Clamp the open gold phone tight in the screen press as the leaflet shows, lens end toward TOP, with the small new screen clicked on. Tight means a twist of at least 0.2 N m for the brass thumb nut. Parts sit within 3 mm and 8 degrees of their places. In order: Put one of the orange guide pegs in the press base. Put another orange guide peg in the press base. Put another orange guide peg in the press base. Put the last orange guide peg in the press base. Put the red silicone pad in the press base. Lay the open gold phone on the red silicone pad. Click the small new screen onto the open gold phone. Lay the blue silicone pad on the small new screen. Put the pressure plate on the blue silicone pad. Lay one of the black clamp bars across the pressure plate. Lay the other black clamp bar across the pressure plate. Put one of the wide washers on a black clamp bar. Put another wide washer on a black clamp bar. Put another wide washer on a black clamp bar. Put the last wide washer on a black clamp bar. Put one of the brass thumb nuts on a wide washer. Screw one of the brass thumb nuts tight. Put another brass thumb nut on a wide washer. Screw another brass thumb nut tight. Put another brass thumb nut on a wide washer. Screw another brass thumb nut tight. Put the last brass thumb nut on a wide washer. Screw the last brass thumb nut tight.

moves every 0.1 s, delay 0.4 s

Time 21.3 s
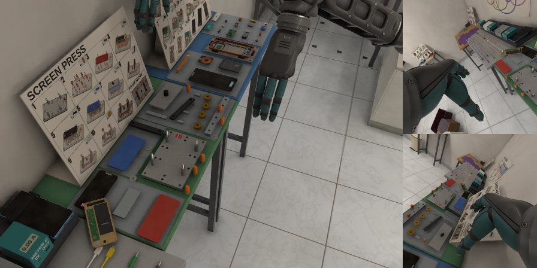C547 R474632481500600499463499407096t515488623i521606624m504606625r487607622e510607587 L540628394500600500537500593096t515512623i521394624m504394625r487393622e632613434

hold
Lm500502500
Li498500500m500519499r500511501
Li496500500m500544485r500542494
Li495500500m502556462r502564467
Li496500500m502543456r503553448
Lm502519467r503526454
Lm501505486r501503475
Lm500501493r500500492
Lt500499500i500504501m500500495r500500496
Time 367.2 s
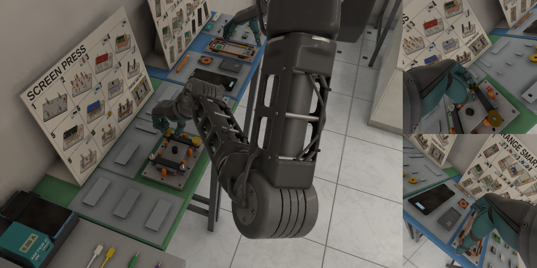C547 R541679527500600500402500521096t515488623i521606624m504606625r487607622e635597478 L484685421498600501581503441024t515471624i524431625m506434625r490460566e531617322

L507508499i502499501m501497502
L505503499t500506500i502493500m501491501
L502500500498498497500i502493500
L498497502499494498500m500492500e498504505
L492497503499488499500i500498499
L489499502499485500500i498503499m499501499
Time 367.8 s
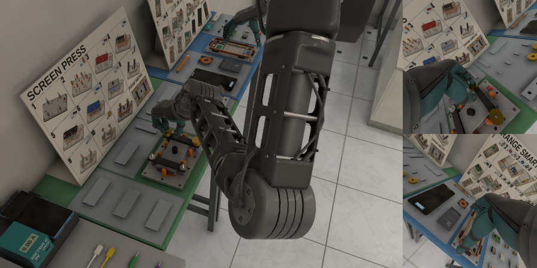C547 R541679527500600500402500521096t515488623i521606624m504606625r487607622e635597478 L484685421498600501580502439025t515472624i524431627m506432626r490460566e530616321

L491503501500485500500i498504499m500504499
L492505501500488500500m500505499
L495508501
L498510501500498500500
L501508500
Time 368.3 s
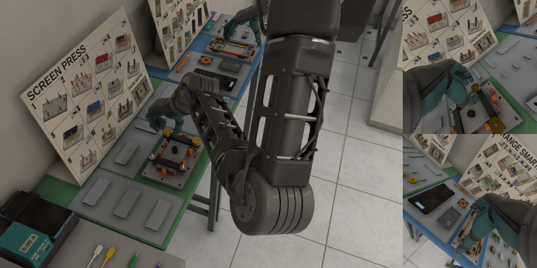C547 R542679527500600500402500521096t515488623i521606624m504606625r487607622e635597478 L482684422500600499589500454037t515477624i525426626m506424626r490460566e530619324

L501505499
L500502500
hold
hold
hold
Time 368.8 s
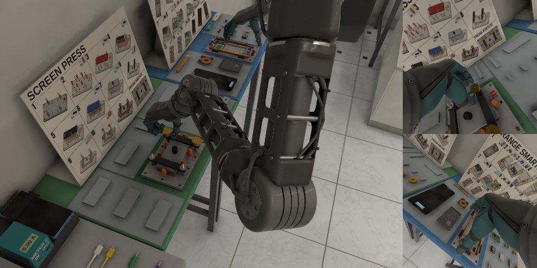C547 R542679527500600500402500521096t515488623i521606624m504606625r487607622e635597478 L480688422500600500592500462034t515477624i524428625m506428625r490460566e533623328

hold
Lt500496500i500505500m500505500
hold
Li500505500m500505500
Lt500496500i500505500m500506500
Li500505500m500505500
Lt500496500i500505500m500506500
Lt500496500i499500500m500506500
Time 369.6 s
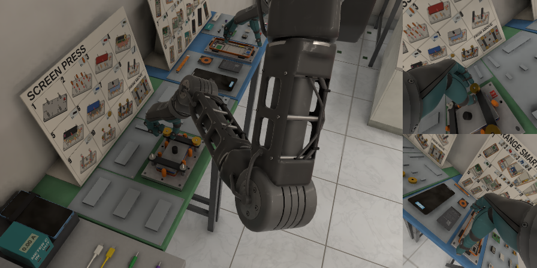C547 R542679527500600500402500521096t515488623i521606624m504606625r487607622e635597478 L480688422500600500592500461028t515475624i524432625m506432626r490460566e533623328

Lt500496500i500499500m500506500
Lt500496500
Lt501494498i499507498m500503498
Lt502484494i498513496m499507495r500500497
Lt502482493i498514496m499507495
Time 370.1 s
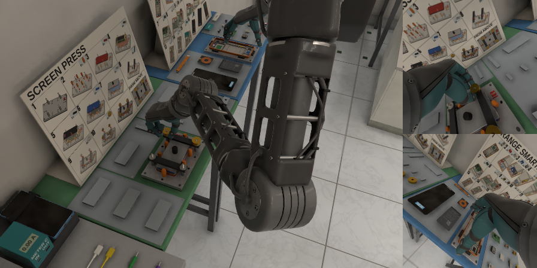C547 R542679527500600500402500521096t515488623i521606624m504606625r487607622e635597478 L480688422500600500592500461017t515470624i524436626m506440626r490460566e533623328

Lt502482494i498514496m499506497r500500497
Lr500500497
Lt504479492i498517494m500503499
Lt505474489i497519493m500504498r500500497
Lt506471486i497521492m500506497r500499497
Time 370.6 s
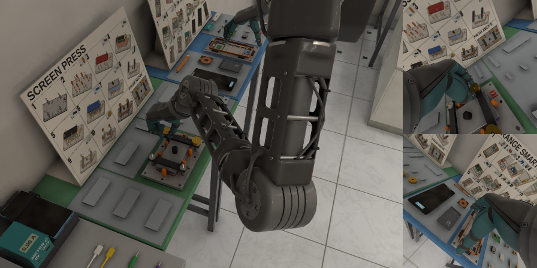C547 R542679527500600500402500521096t515488623i521606624m504606625r487607622e635597478 L480688422500600500592500461008t514466623i524436625m506449621r490460564e533623328

L500500502500501500500t507466482i496524490m500507496
L501500504500504500500t507464480i496526488m499507495r500499497
L501500507500507500500t508463480i495528488m500509495r500499498
L506500510501508499500t508469482i495523491r500499498
L509500511501507499500t507471483i496520492r500499499
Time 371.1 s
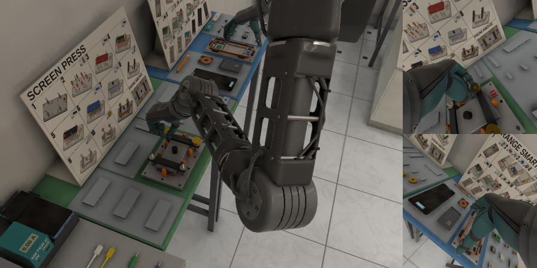C547 R542679527500600500402500521096t515488623i521606624m504606625r487607622e635597478 L480688422500600500592500462004t513464623i524437626m505454619r490460560e533623328

L512502509t505475486i497515493m500511495r500499499
Lt505480490i497512495m500509497r500499499
Lt504487495i499508497m501506499
Lt503491497i501506498m501504500
L511503506t502497500i500505499m500504500
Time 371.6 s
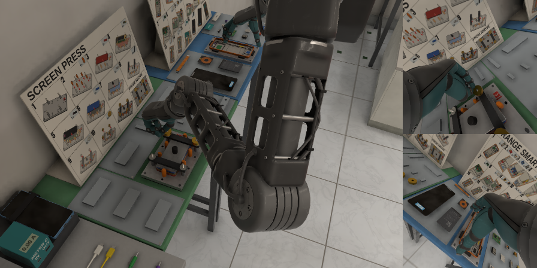C547 R541679527499600500402499521096t515488623i521606624m504606625r487607622e635597478 L477687422498600499589501454000t514454620i523447624m505452620r490458556e530622327

L508504502t502500500i500504499m499503500
L505505498t501502501i500502499m499502500
L503506495t501503501i500502499m500502500r500500501
L502506495t500505502m500501501r500501502
L504505498i499501500m500500501r500501504
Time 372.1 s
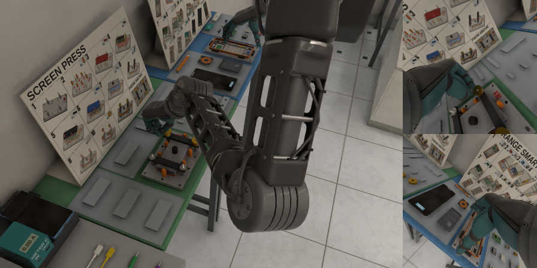C547 R541679527499600500402499521096t515488623i521606624m504606625r487607622e635597478 L477687422498600498588501453000t514454621i523446625m507450623r490457555e530622327

L505503502t499505502r500501504
L505501505500500499500i500501500r500501504
L506502506t500503501r500501503
L507502507r500501503
L507502507t501503501m501499501
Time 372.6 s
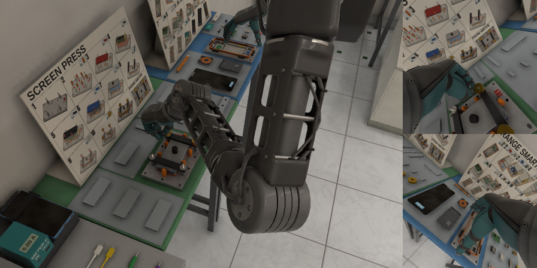C547 R542679527500600500402500521096t515488623i521606624m504606625r487607622e635597478 L477688421500600500588500452000t516458623i524445625m506451624r490458557e530620325

hold
Lr500500501
Lr500500501
hold
L504501502t505501501i500501500m500499500r500500501
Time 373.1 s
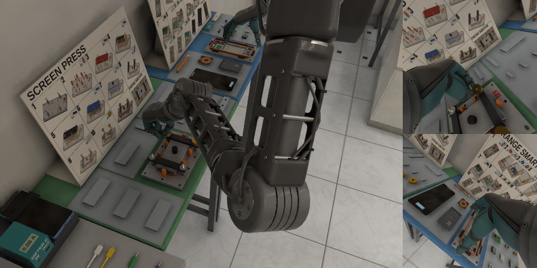C547 R541679527500600500402500521096t515488623i521606624m504606625r487607622e635597478 L478688422500600499588500453000t512460623i524444626m506450625r490459563e530622327

L502501500t505504501i500497500m500494500r500500501
L500500498t504507501i500494500m500489500r500501502
L498500496t504508500i500493499m500488499
L499500494t503507500m500492500e496495494
L501500493
L504500493t500501500
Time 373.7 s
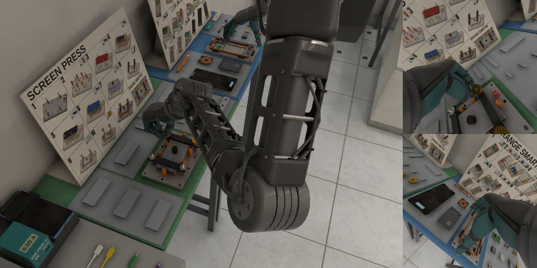C547 R542679527500600500402500521096t515488623i521606624m504606625r487607622e635597478 L478688422500600499588500452005t512464624i524442626m507446625r490459564e530621326

L505500494
L505500495
L503500497
hold
hold
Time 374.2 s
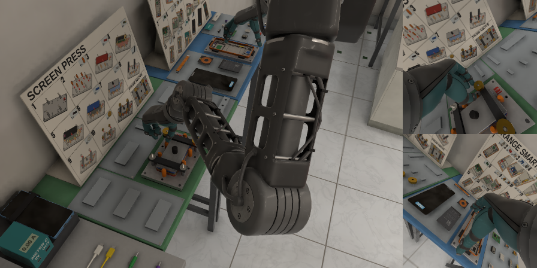C547 R542679527500600500402500521096t515488623i521606624m504606625r487607622e635597478 L478688419500600500588499452020t515471624i524436625m507436625r490460566e529619324

L500500500
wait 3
L502500502
L503500504
L504500506i499500500
L504500507
L505500508
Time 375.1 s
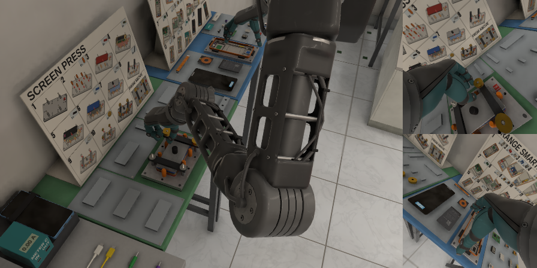C547 R542679527500600500402500521096t515488623i521606624m504606625r487607622e635597478 L479688418500600500588499452020t515471624i524436625m507436625r490460566e530618322

L506500509
hold
Li502499501
L506500507
hold
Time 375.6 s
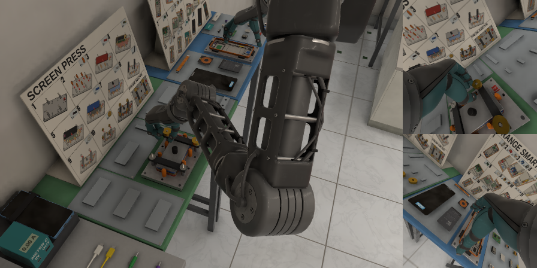C547 R541679527500600500402500521096t515488623i521606624m504606625r487607622e635597478 L480688419500600499588500453020t515471624i522436625m507436625r490460566e531620324

hold
L507500510i503500500
L509500512
L511500514
L509501510i502505499
L507501506i500505499
L508501508i499506498
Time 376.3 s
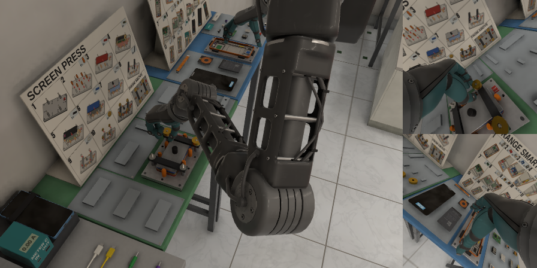C547 R541679527500600500402500521096t515488623i521606624m504606625r487607622e635597478 L480688420499600498588500453021t515471624i523434626m507436625r490460566e531620325

L508501508i499506498m500502499
Li499504499m500505498
Li499500500m500507497
Li499498501m500508497
L503501501m500509497
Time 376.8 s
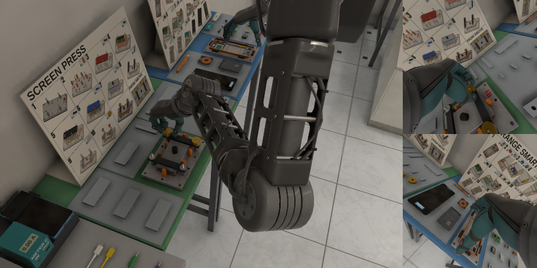C547 R542679527500600500402500521096t515488623i521606624m504606625r487607622e635597478 L483688425500600499588500453022t515471624i525436625m506431627r490460566e532623327

L498501500i499498501m500510497
L494500499m500510497
L492500495i499500500m500509497
L492500489m500507497
L492500485m500505498
L494500486m500501500
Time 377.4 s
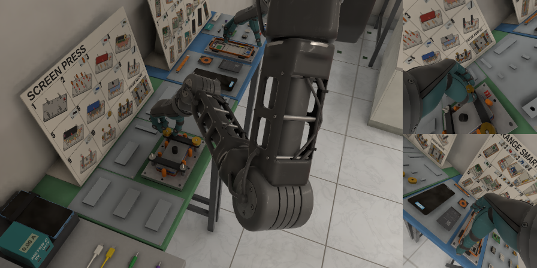C547 R542679527500600500402500521096t515488623i521606624m504606625r487607622e635597478 L482688425500600499588500452022t515471624i524436626m506433626r490460566e532623328

L500500489m500496502
L504500491m500494502
L503500493
L501500496
hold
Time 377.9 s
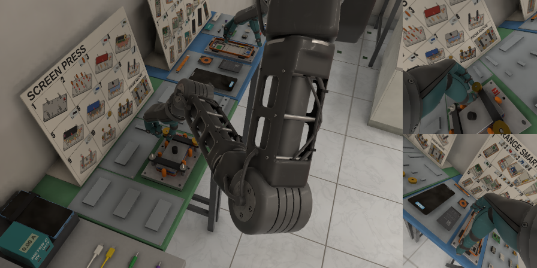C547 R542679527500600500402500521096t515488623i521606624m504606625r487607622e635597478 L479688420500600499588500452017t515471624i523435626m506442623r490460566e530620324

hold
hold
hold
hold
L503500504
